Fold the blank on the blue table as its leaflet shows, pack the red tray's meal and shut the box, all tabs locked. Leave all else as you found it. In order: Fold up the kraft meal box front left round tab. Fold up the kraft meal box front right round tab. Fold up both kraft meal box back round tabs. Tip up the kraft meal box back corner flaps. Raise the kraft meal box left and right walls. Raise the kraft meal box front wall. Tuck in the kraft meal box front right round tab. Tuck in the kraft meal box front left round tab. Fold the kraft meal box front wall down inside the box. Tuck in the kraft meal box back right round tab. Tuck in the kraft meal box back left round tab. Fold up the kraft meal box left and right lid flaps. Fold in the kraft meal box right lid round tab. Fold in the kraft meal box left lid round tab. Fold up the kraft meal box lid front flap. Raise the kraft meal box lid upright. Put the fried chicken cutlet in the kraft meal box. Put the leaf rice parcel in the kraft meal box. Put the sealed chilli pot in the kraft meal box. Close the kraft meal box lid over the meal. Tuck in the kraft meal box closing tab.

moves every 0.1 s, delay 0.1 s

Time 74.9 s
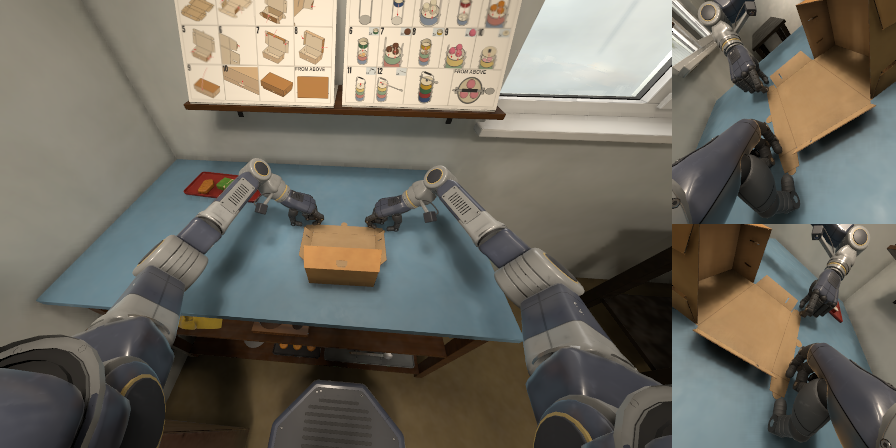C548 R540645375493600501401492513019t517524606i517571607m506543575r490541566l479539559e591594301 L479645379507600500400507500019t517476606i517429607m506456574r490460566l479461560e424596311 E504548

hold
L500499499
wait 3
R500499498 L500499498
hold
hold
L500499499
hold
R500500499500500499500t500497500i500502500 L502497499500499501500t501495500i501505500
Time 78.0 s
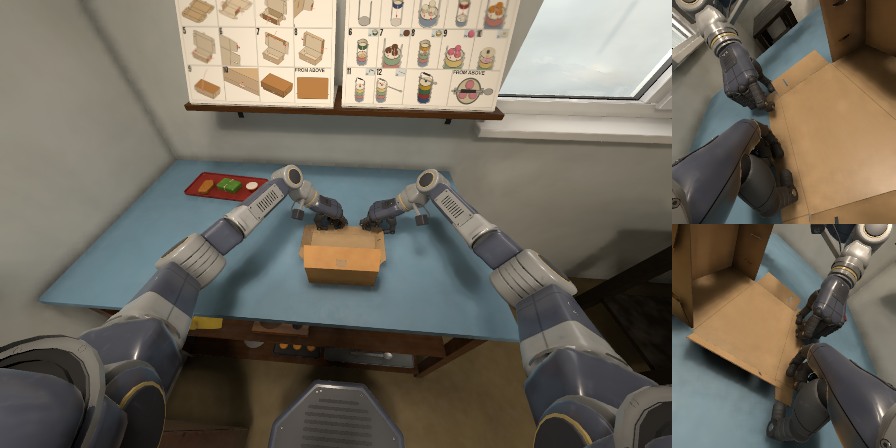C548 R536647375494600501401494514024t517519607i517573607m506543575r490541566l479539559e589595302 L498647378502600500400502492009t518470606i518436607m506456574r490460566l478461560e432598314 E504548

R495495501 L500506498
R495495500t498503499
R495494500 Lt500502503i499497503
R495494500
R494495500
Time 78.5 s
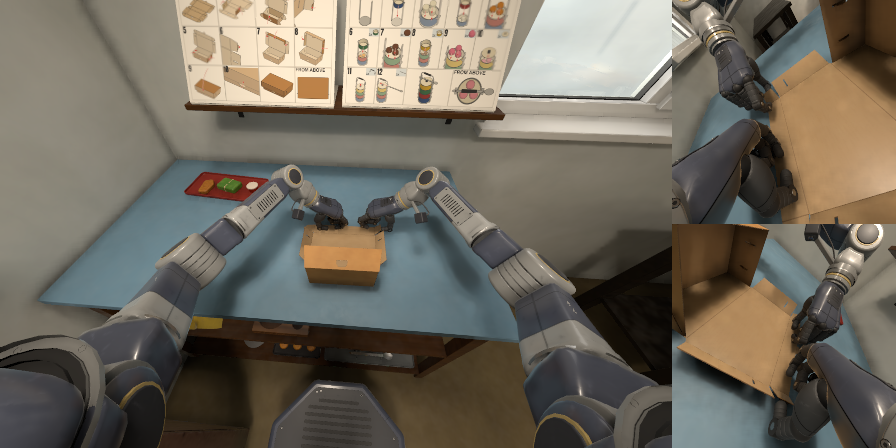C548 R534644375492600501401492514022t516522606i517573607m506543575r490541566l479539559e589595302 L499647378502600500400502492009t518470606i518436607m506456574r490460566l478461560e432598313 E504548

R494497503t501501500i500499500m501500499 Li499496503
R495498508t501504499i500496499m501500498r500500499l500501499
R494499508500500501500t502508498i501492497m500500497r499500497l500500498
R492500503501500502500t502514496i502487495m500500497l500500497
R492501500501500503500i502489496m500500497r500500497l501500497 Li499495503
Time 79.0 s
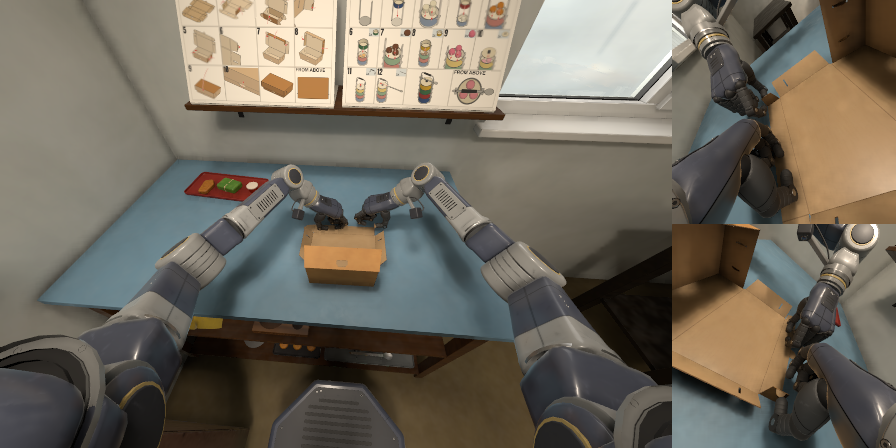C548 R530643378491600501401491514014t517527605i518567606m506543572r490541564l479539558e586593305 L499647378502600500400502493009t518470606i518436608m506456574r490460566l478461560e432598313 E504548

R495503499501500504500t501511497i501490497m500500497r500500497
Rt501508498i501493499m500500497l501501498 Lt500503502
R501499498500500501500t501505499m500500497r500500497l500500498
R505495498500500500500t499489505i498509505m500500505r500500505l500500504e505495500
R510493497499500498500t499487505i498511505
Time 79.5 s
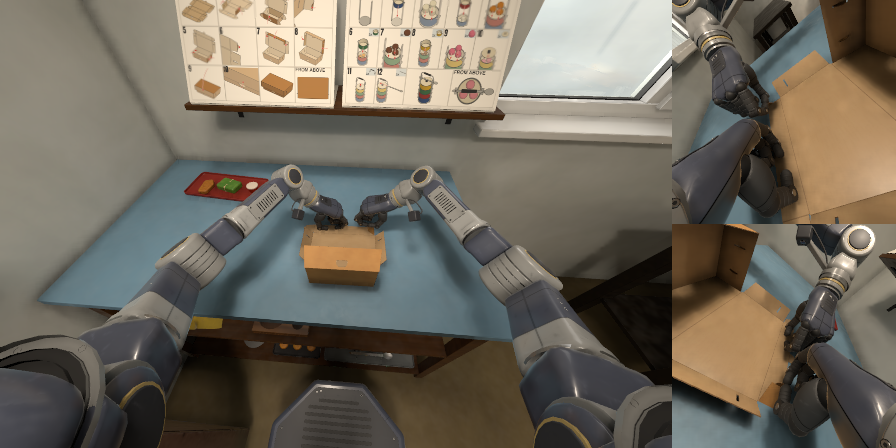C548 R529644378487599502402487513000t518541602i519555603m506543568r490541560l479540554e585595304 L499647378502600500400502493009t518470606i518436608m506456574r490460566l478461560e432598313 E504548

R513489497499500496500t499489504r500500505 Li498494503
R514485496499500495500t500497501i500503501
R511486497500500496500 Lt499503503
R506493498i500499500
hold
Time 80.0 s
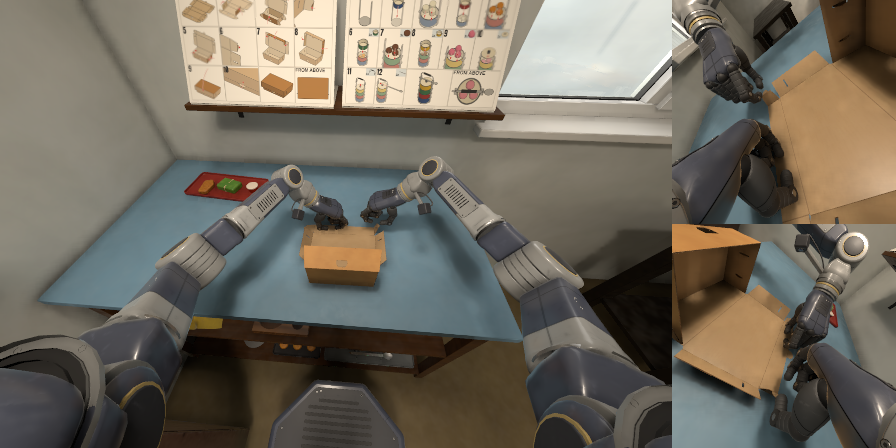C548 R535637376493600501401493514010t518529606i518565607m506543574r490540566l479539559e590591304 L499647378502600500400502493009t517470606i518436608m506456574r490460566l478461560e432598313 E504548

hold
hold
hold
Lt500503502
R499500501
hold
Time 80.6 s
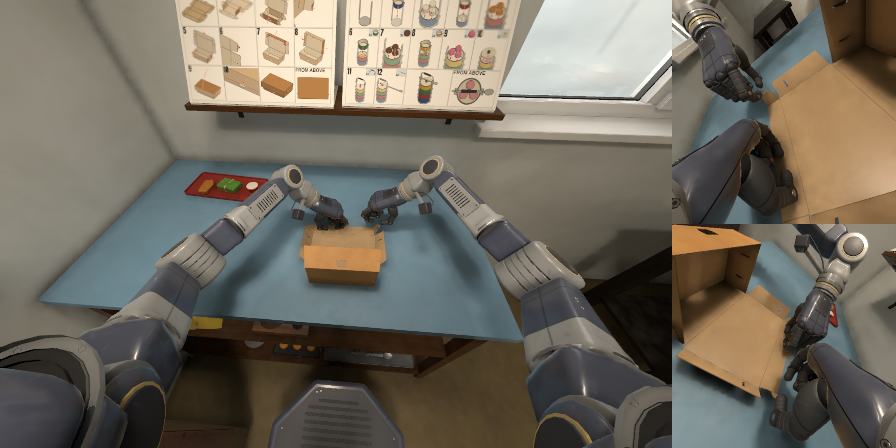C548 R535637376493600501401493514010t518529606i518565607m506543574r490540566l479539559e590591304 L499647378502600500400502492010t517471607i518435608m506456574r490460566l478461560e432598313 E504548

hold
hold
R498498499 L498503499t499512502i497485502
R494495499500501499500 L496499499500501500500t499513502i497483501
R487495500500502499500 L487496499500502499500t499515502i498484501
R479496499500502499500 L477494499500502499500t499509500i498491500e487496498
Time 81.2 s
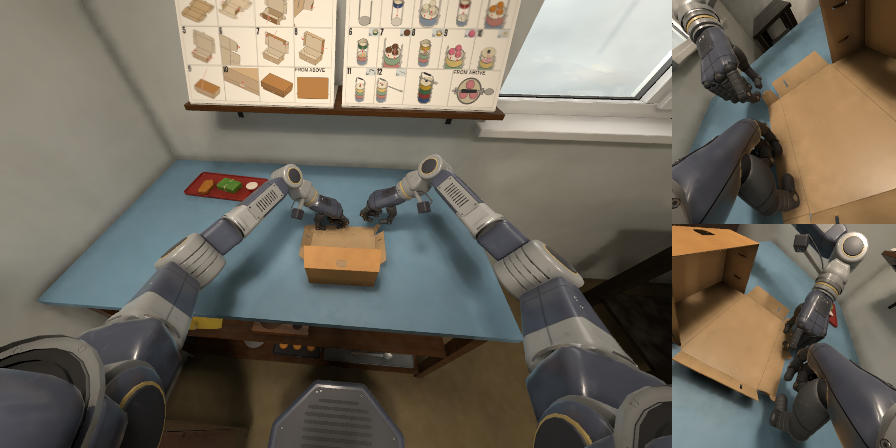C548 R534637376494600501401494514010t518529606i518565607m506543574r490540566l479539559e590590304 L498647377502600500400502493022t517478608i516425609m506456574r490460566l478461560e431598313 E504548

R472501498 L470494501500502499500t499504499i500503499
R469507498500501499500 L466495501500502499500t500496498i501508499
R477517498499501498500e486501505 L470497501500502499500t500493499i501509499
R488524499500502499500 L478500500500502499500t501494499
R496523500500502499500 L488502499500502499500
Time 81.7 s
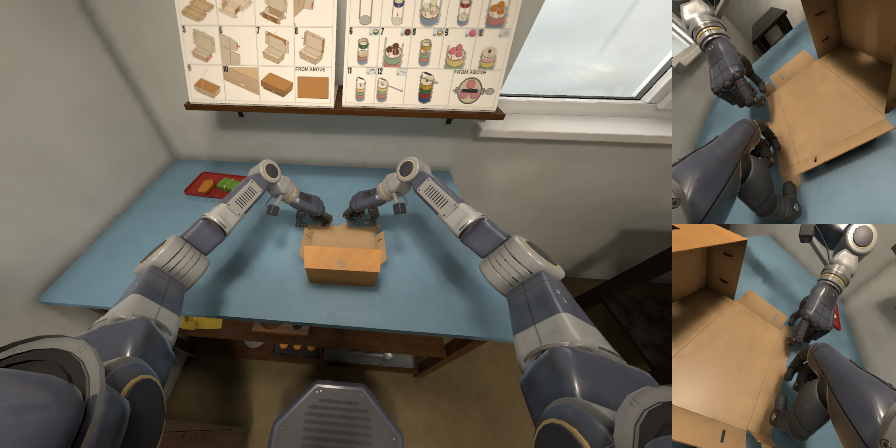C548 R521640376497600500401497517010t518529606i518565607m506543574r490540566l479539559e584591306 L483645378504600500400504497027t516483607i516425608m506456574r490460566l478461560e424597311 E504548

R500519499 L495504499
R501512498500501499500 L499506499500501500500
R500507499 L501506499
R501507499500501499500i500500501 L503504499
L505502499
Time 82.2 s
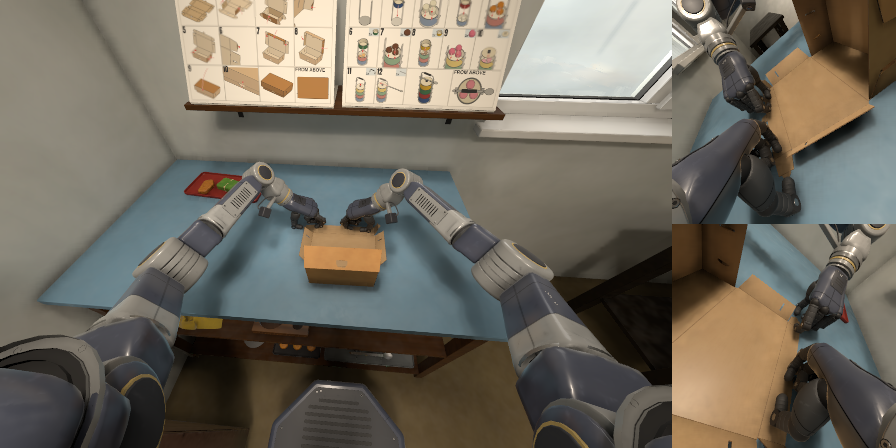C548 R520647377498600500402498519010t517529605i518564607m506543574r490540566l479539559e582593306 L480647378505600500400505499023t517480606i516427608m506456574r490460566l478461560e424598310 E504548

L506501499
Rt500499502 L506501499t501499500
L506501500
Ri499501502 L507500499t501496500
Rt500499502 L507499499500500498500
